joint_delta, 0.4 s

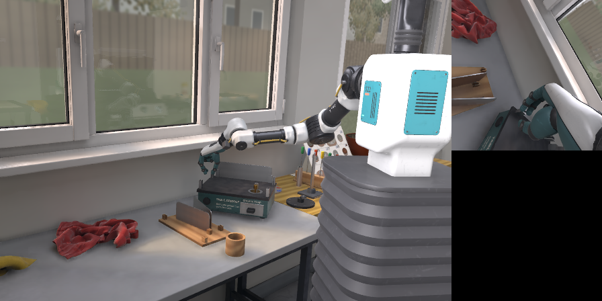R joints -6 55 89 25 -52 28, 419 -609 948, -3 -23 -97, 93 -36 6, 14, tips 15 32 125, 24 61 126, 6 62 125, -10 40 66, -21 39 59. Torso joints 457. Base. Camera 582 965 1394, -14 -97 -22, -99 13 4

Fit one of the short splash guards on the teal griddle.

R515465511575553275499t500499499i500500500m500501500r500500500l500500500 B500500500
